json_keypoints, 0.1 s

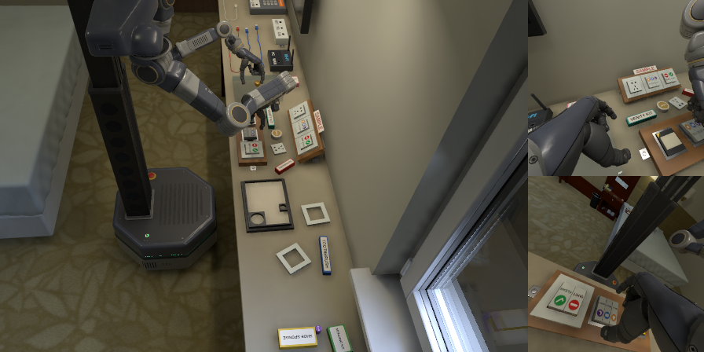R 406 -75 82, -1 -6 -100, -98 18 0, 45, tips 15 7 125, 14 89 125, 6 44 75, -10 40 66, -21 39 60. L 429 149 126, 1 -53 -85, -100 0 0, 40, tips 15 -9 125, 15 -84 125, 6 -44 74, -10 -40 66, -21 -39 60. Base. Camera 255 -1356 1327, 11 63 -77, 99 -10 6
{"right": {"points": [407.9, -67.8, 202.1, 438.2, -80.3, 82.2, 374.5, -68.8, 82.3], "thumb": [14.8, 6.8, 124.7], "index": [14.4, 89.5, 125.3], "middle": [6.5, 43.6, 74.6], "ring": [-9.7, 39.9, 66.2], "little": [-21.4, 39.0, 59.8]}, "left": {"points": [428.7, 213.2, 227.9, 399.5, 149.3, 126.1, 459.4, 149.5, 126.4], "thumb": [14.7, -9.1, 124.6], "index": [14.7, -84.5, 125.3], "middle": [6.1, -43.5, 74.0], "ring": [-9.7, -40.2, 65.8], "little": [-21.5, -38.8, 59.7]}, "base": [0.0, 0.0, 0.000]}

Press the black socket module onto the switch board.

{"right": {"points": [415.0, -53.0, 204.0, 439.0, -75.2, 84.5, 381.4, -54.9, 84.8], "thumb": [14.9, 8.4, 124.6], "index": [15.1, 86.0, 125.7], "middle": [6.5, 43.6, 74.7], "ring": [-9.7, 39.9, 66.3], "little": [-21.2, 39.0, 59.9]}, "left": {"points": [429.0, 215.1, 226.9, 399.5, 151.4, 125.1, 459.4, 151.6, 125.2], "thumb": [14.7, -9.2, 124.6], "index": [14.7, -84.3, 125.3], "middle": [6.1, -43.7, 73.3], "ring": [-9.8, -40.2, 65.9], "little": [-21.0, -38.8, 59.5]}}
